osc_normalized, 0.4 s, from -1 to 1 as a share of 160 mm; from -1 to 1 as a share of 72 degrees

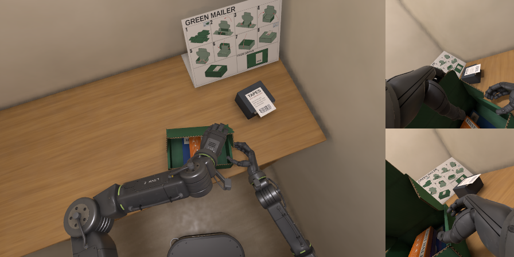R 553 -123 884, 53 82 -21, 84 -54 0, 44, tips 13 11 104, 18 68 105, 4 68 105, -10 68 102, -24 70 91. L 544 -55 1051, 27 -19 -94, -84 43 -33, 71, tips 13 2 105, 18 -82 105, 3 -81 106, -11 -81 102, -23 -81 89. Base. Camera 336 45 1788, 34 -3 -94, -9 -100 0

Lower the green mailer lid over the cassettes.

[0.000, 0.000, 0.000, 0.000, 0.000, 0.000, -0.10, 0.000, 0.000, 0.000, 0.000, 0.000, 0.000, 0.000, 0.000, 0.000, 0.000, 0.000, 0.000, 0.000, 0.000, 0.000, -0.153, 0.000, -0.108, 0.001, -0.040, -0.003, -0.49, 0.000, 0.000, 0.000, -0.005, 0.012, 0.005, 0.000, 0.000, 0.000, 0.000, 0.000, 0.000, 0.000, 0.000, 0.000, 0.000, 0.000, 0.000]
